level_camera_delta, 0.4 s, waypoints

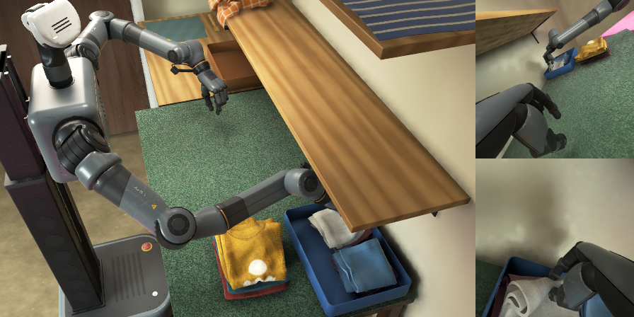R 309 987 823, 26 96 9, 96 -26 -8, 0, tips 11 36 122, 24 52 124, 6 45 63, -14 43 56. L -96 931 1265, 10 97 -20, -73 21 65, 14, tips 16 -25 123, 25 -67 124, 6 -44 75, -13 -40 66. Base. Camera 1070, -1 68 73, 100 2 0

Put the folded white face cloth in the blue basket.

R505503501500500500500t507515495i498484492m500500500r500500500 L500500500500500500501t500500500i500500500m500500500r500500499 B500500500
